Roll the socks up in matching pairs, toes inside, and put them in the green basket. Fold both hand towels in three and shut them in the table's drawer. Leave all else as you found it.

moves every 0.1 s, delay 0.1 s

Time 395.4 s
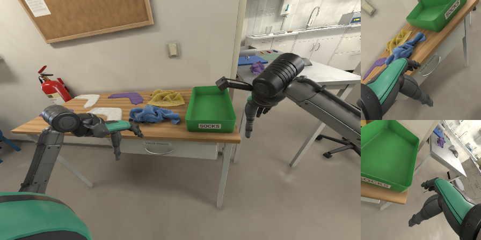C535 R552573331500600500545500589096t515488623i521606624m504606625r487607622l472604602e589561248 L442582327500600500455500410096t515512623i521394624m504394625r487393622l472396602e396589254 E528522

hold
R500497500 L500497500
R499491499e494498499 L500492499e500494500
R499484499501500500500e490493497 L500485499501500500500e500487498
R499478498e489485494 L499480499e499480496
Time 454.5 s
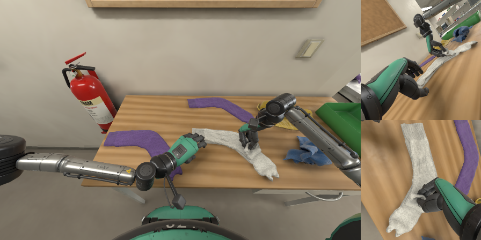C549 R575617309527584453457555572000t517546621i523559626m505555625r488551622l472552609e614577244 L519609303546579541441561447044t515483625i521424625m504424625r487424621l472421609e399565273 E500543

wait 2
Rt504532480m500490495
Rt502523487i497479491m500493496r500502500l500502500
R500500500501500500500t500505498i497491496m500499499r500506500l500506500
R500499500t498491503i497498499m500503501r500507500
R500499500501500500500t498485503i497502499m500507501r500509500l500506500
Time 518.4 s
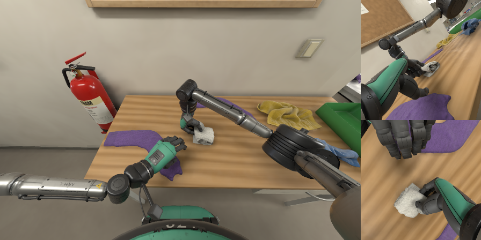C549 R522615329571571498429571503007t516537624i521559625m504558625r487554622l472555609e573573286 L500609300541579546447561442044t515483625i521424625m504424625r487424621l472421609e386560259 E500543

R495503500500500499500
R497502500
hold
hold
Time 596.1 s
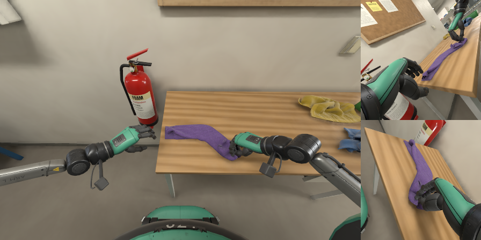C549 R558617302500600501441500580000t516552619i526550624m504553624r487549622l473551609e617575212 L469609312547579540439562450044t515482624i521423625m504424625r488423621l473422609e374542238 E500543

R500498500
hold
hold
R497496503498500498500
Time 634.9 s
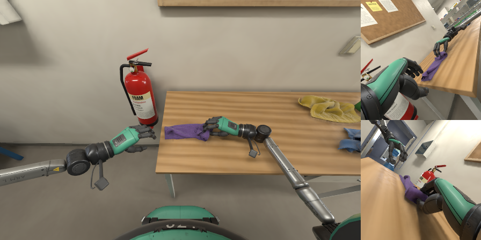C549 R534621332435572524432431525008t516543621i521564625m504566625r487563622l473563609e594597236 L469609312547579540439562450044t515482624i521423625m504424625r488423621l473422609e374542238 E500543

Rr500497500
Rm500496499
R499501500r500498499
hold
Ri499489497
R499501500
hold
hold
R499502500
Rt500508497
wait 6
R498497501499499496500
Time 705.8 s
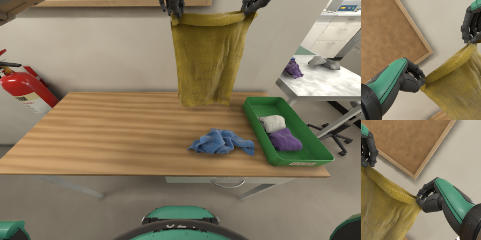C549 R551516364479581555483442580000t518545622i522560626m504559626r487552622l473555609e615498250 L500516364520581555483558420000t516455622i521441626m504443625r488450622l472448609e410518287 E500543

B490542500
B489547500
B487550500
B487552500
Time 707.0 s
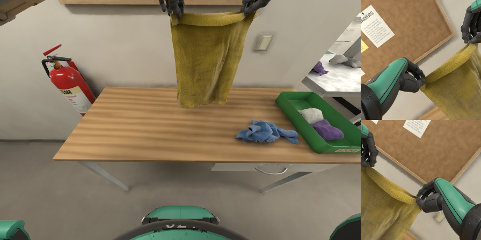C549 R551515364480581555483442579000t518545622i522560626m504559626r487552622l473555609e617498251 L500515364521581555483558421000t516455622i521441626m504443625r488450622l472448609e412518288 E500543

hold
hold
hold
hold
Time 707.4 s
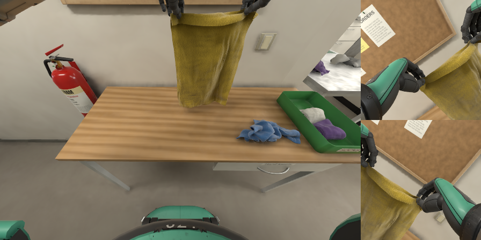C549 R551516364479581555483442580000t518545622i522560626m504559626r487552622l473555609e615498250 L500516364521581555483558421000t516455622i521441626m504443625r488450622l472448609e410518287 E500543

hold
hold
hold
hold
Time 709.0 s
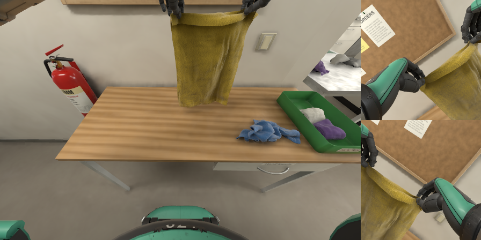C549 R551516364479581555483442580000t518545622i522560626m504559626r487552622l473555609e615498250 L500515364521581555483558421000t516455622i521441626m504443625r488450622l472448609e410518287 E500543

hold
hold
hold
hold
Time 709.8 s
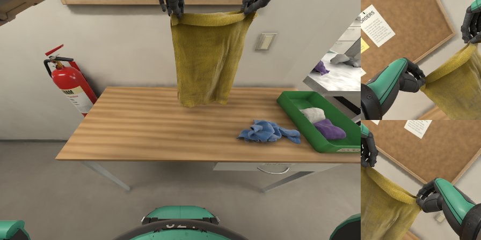C549 R551516364479581555483442580000t518545622i522560626m504559626r487552622l473555609e615498250 L500515364521581555483558421000t516455622i521441626m504443625r488450622l472448609e410518287 E500543

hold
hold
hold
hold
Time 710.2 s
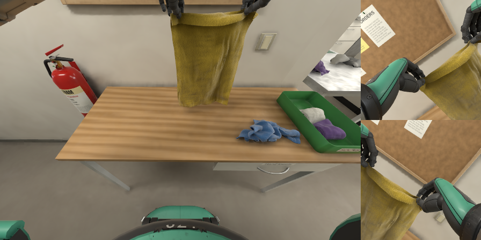C549 R551516364479581555483442580000t518545622i522560626m504559626r487552622l473555609e615498250 L500515364521581555483558421000t516455622i521441626m504443625r488450622l472448609e410518287 E500543

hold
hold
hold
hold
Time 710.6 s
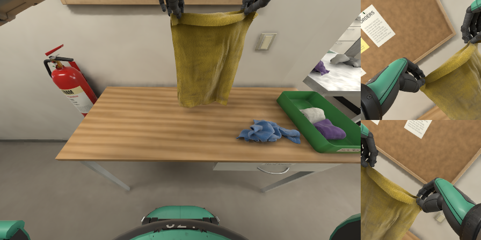C549 R551516364479581555483442580000t518545622i522560626m504559626r487552622l473555609e615498250 L500515364521581555483558421000t516455622i521441626m504443625r488450622l472448609e410518287 E500543

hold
R500499499 L500499499
R500498499e500504500 L500498499e501503501
Re499507500 Le501505502
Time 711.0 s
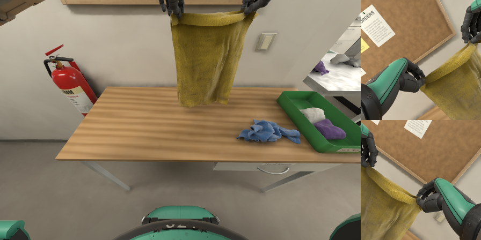C549 R551515364479581555483442580000t518545622i522560626m504559626r487552622l473555609e615498250 L500515364521581555483558421000t516455622i521441626m504443625r488450622l472448609e410517287 E500543

R500499500e499511501 Le502508503
Re499512501 L500498500e502509504
Re499514502 L500498500e503510505
R500497499e499516502 Le504511505
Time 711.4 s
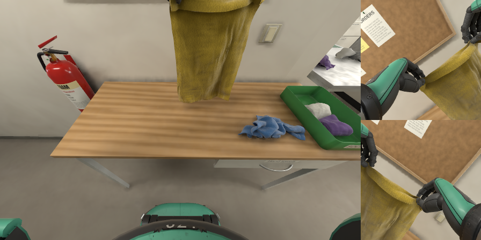C550 R551509362479581555483442580000t518545622i522560626m504559626r487552622l473555609e615495248 L500509362521581555483558420000t516455622i521441626m504443625r488450622l472448609e411514286 E500543

Re499518503 Le504512506
Re499519504 L500497499e504513506
Re499519504 L500497500e505513506
Re498519505 Le505513506
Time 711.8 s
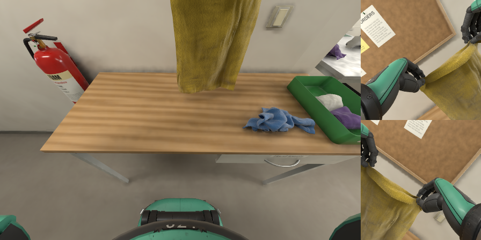C552 R551498357479581555483442580000t518545622i522560626m504559626r487552622l473555609e615493245 L500498357521581555483558420000t516455622i521441626m504443625r488450622l472448609e412509284 E500543

Re498519505 Le505513507
Re498518505 L500499499e505513506
Re498515505 L500499499e504511505
R500499500e498513504 L500500500e504510505
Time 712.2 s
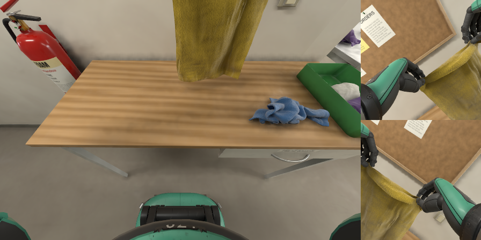C555 R551487352479581555483442580000t518545622i522560626m504559626r487552622l473555609e614489242 L500487352521581555483558420000t516455622i521441626m504443625r488450622l472448609e415503282 E500543

R500500500e498510503 Le503508504
R500501500e499508503 L500501500
Re500504502
hold
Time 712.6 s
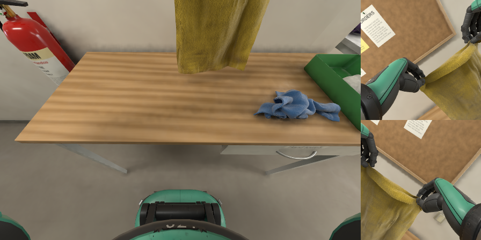C557 R551481350479581555483442580000t518545622i522560626m504559626r487552622l473555609e613488241 L500481350521581555483558421000t516455622i521441626m504443625r488450622l472448609e416501281 E500543

L500500499
hold
hold
hold
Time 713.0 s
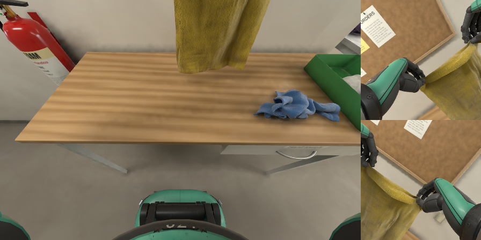C557 R551481350479581555483442580000t518545622i522560626m504559626r487552622l473555609e613489242 L500481350521581555483558421000t516455622i521441626m504443625r488450622l472448609e416501281 E500543

hold
hold
hold
hold
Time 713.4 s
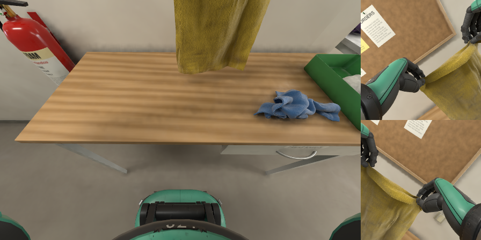C557 R551481350479581555483442580000t518545622i522560626m504559626r487552622l473555609e613489242 L500481350521581555483558421000t516455622i521441626m504443625r488450622l472448609e416501281 E500543

hold
hold
hold
hold
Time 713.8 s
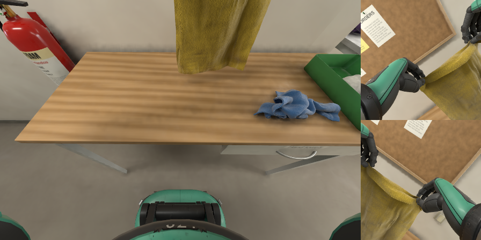C557 R551481350479581555483442580000t518545622i522560626m504559626r487552622l473555609e613489242 L500481350521581555483558421000t516455622i521441626m504443625r488450622l472448609e416501281 E500543

hold
hold
R496500507501501500500 L495500508501499500500
R491500516502501501500 L491500516502499500500
R486501525503502501500 L486501525502498499500
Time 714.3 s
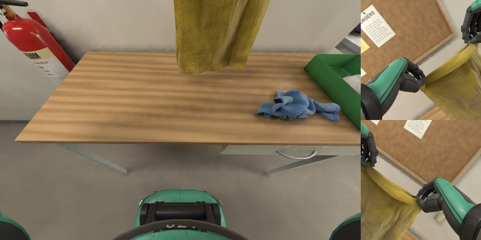C557 R550481351479581555483442579000t518545622i522560626m504559626r487552622l473555609e612488242 L500481351520581555483559421000t516455622i521441626m504443625r488450622l472448609e416502281 E500543

R484501531503502500500 L483501531503498499500
R483501532503502500500 L482502533503498499500
R483501532504503501500 L482502533504498499500
R483501532504503501500e478496524 L483502532504498500500
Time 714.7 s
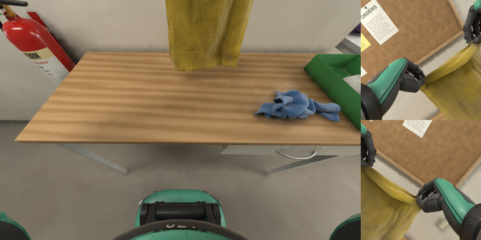C557 R544482363480579558486439578000t518545622i522560626m504559626r487552622l473555609e605483250 L493482364520579559486561422000t516455622i521441626m504443625r488450622l472448609e416505282 E500543

R482503533503502501500e480504529 L483503533503498500500e502504502
R482507536503501500500e481512535 L482506536502499499500e503505503
R481510537503501500500e480516536 L481509537503499499500m500508496e503507504
R483513532e483519532 L483513532
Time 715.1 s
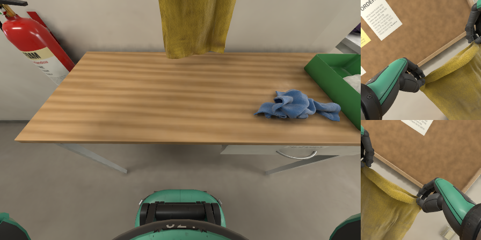C557 R537483378482576562488435575000t518546622i522560626m504559626r487552622l473555609e595484262 L485483379519576562488564424000t516455622i521441626m504443626r488450622l472448609e417507284 E500543

R486514525502501501500e491531532 L487514525502499500500
R493517514501501501500e501534524 L492517513501499500500
R500524502499501500500e507522511 L497524500498499500500
R500527489497500499500e514511497 L499527488496499500500
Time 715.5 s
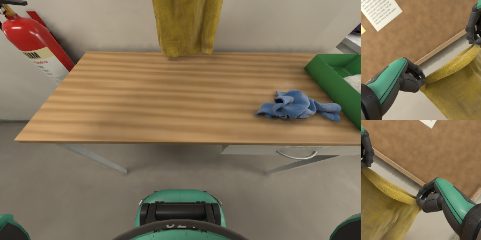C557 R531490389482575563490434575000t518546622i522560626m504559626r487552622l473555609e591495275 L480490390518575564489566426000t515455622i521441626m503443625r488450622l472448609e417510285 E500543

R499529480495500499500e517507492 L500530480495500501500
R499528474494500500500 L500528474495500501500
R500524471494500499500 L500524471494500501500
R500520469494500499500 L500520469494500501500
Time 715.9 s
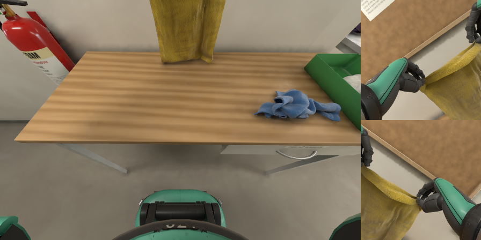C557 R531502382483579559490439579000t518545622i522560626m504559626r487552622l473555609e597499273 L479502382517579559489561422000t515455622i521441626m503443625r488450622l472448609e410515283 E500543

R500518467494500499500 L500519467494500501500
R500519467494500499500 L500519467493500501500
R500520469493500499500 L500519468493501501500
R500522471492499499500e512506491 L500521470492501501500e488502491
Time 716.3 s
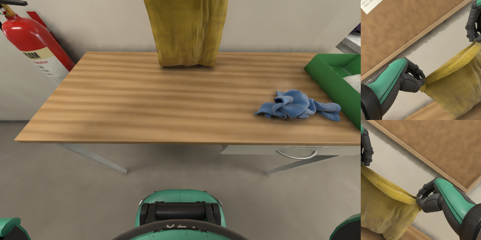C557 R531511368484584553489446583000t518545622i522560626m504559626r487552622l473555609e605500267 L479511369516584552489554417000t515455622i521441626m503443625r488450622l472448609e403519279 E500543

R500522472492499499500e511507492 L500522471492500501500e489501491
R500523472492500499500t501519490e510506492 L501522472492500501500e490502492
R500523472492500499500 L501523472492500501500
R499523472492500499500 L500524472492500501500
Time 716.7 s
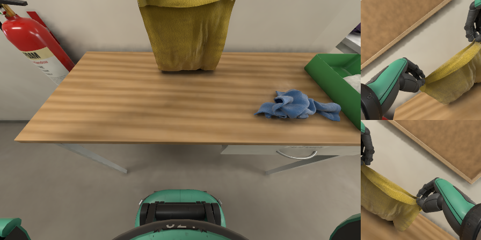C557 R531521355485589543488455589000t518545622i522560626m504558626r487552622l473555609e610502263 L479521356515589543488545412000t515455622i521441626m503443625r488450622l472448609e398520275 E500543

R500523472492500499500 L500523472492500501500
R500523472492500499500 L500523472492500501500
R500523472492500499500 L500523471492500502500
R500523472492499498500 L500523471491501502500
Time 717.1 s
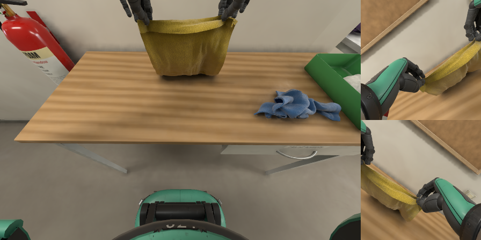C557 R531531343486593533488466593000t518545622i522560626m504558625r487552622l473555609e613504259 L479531343514593533487535407000t515456622i521442626m503443625r488450622l472448609e394522272 E500543

R499523471491499498500 L500522472490501501500e494502494
R500521473491499499500 L500521473491501501500e495500494
R500519476491499499500 L500518475492501502500t503478489
R500516480493499499500 L500515479493501501500
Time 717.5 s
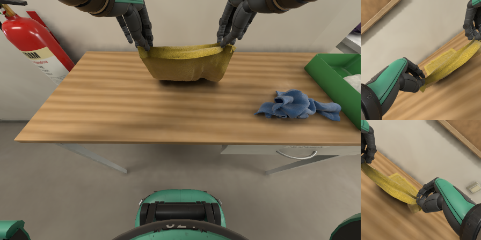C557 R531541330488597521486477596000t518545622i522560626m504558625r487552622l473555609e616506256 L479541331512597521486523404000t515456622i521442626m503443625r488450622l472448609e392523269 E500543

R500511485495499499500 L500511485494500501500
R500507490496500499500 L500507491496500501500
hold
L500501499
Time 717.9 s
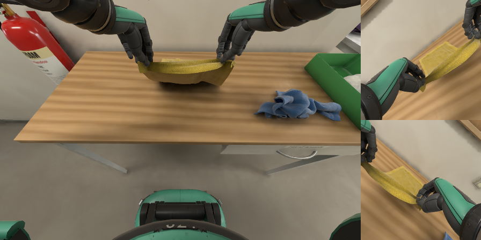C557 R531547323489599513485486598000t518545622i522560626m504558625r487552622l473555609e617507255 L479546323511599513485514402000t515456622i521442626m503444625r488450622l472448609e391524269 E500543

hold
hold
R499499499 L500499498
R499498494498500500500e501503501 L500498491498500500500
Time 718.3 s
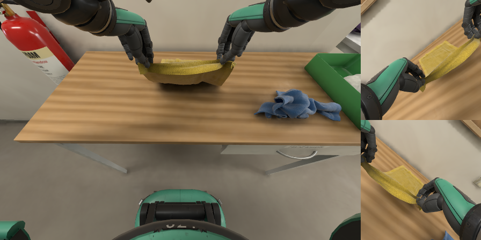C557 R531547323489599512485486598000t518545622i522560626m504558625r487552622l473555609e617507255 L479547323511599512485514402000t515456622i521442626m503444625r488450622l472448609e391524268 E500543

R500498487496499499500 L500497482496500500500
R500498482494499499500 L500497474494500501500
R500497479492500499500 L500497470492500501500
R500497480492500499500 L500497472491500501500
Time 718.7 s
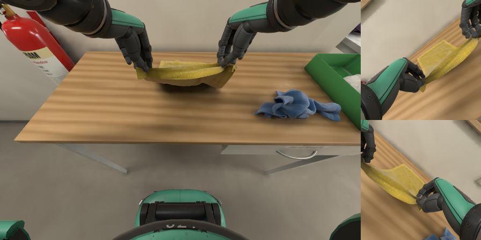C557 R531546318490599507484491598000t518545622i522560626m504558625r487552622l473555609e617507255 L479546316510599507485509402000t515456622i521442626m503444625r488450622l472448609e390523268 E500543

R500499484492500499500 L501498478491500502500
R500500489492500499500 L501500486491501502500
R500501493492500499500 L500501494492501501500
R499508496492499499500 L500508499493500500500
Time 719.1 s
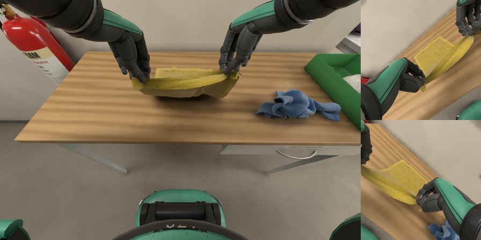C557 R531546311491600495484503599000t518545622i522560626m504557625r487552622l473555609e617505254 L479546306508600495484496401000t515456622i521442626m503444625r488450622l472448609e391522268 E500543

R500516498493499500500 L500516501493500499500
R500522499495499501500 L500522503494501499500e497507498
R500524500496500501500 L500524504495501499500
R500521500496500501500e501508504 L500521504497500500500
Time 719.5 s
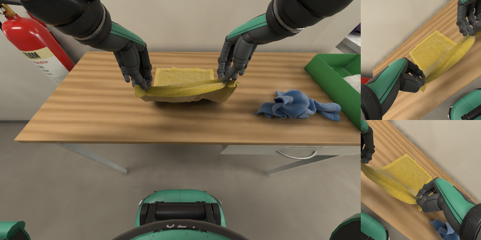C557 R531552309492599485483513598000t518545622i522560625m504557625r487552622l473555609e617506256 L479552306509598484483486402000t515456623i521442626m503444625r488450622l472448609e391524269 E500543

R500516500497499500500e501508504 L499516503498500500500
R501508500 L500508502
R500502499500500500500
R500500499
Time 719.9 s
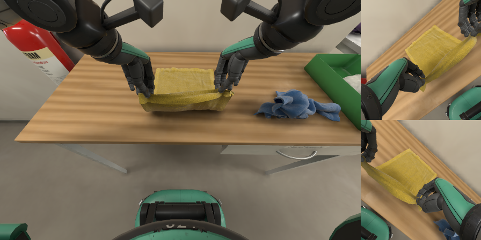C557 R531559309491598481482517597000t518545622i522560625m504557625r487552622l473555609e617509257 L479559307509598481483482403000t515456623i521442626m503444625r488450622l472448609e390527268 E500543

hold
hold
hold
hold
hold
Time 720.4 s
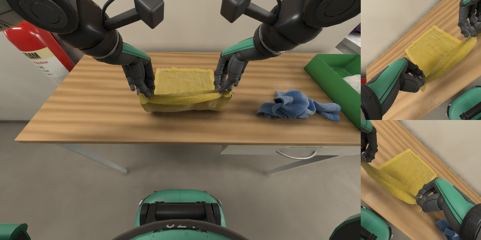C557 R531559309491598481483517597000t518545622i522560625m504557625r487552622l473555609e617509257 L479559308509598481483483403000t515456623i521442626m503444625r488450622l472448609e390527269 E500543

R500503503498500500500 L499503504497500500500
R500507506495500500500 L499508509495500499500
R500512510492500501500 L500513515492500499500
R501515513490500501500 L500515518490500499500
